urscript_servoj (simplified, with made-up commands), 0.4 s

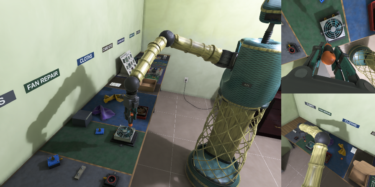R joints 116 44 35 71 -58 -65 -66, 873 -514 239, 0 0 -100, -98 22 0, 31. Torso joints 821. Base. Camera 1503 0 858, -71 -51 -48, -61 79 6
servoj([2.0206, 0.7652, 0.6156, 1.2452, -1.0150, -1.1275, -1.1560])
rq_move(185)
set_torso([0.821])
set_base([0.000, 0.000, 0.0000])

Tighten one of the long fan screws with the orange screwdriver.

servoj([1.9754, 0.8127, 0.7281, 1.2482, -1.1032, -1.1710, -1.9752])
rq_move(255)
set_base([0.000, 0.000, 0.0001])
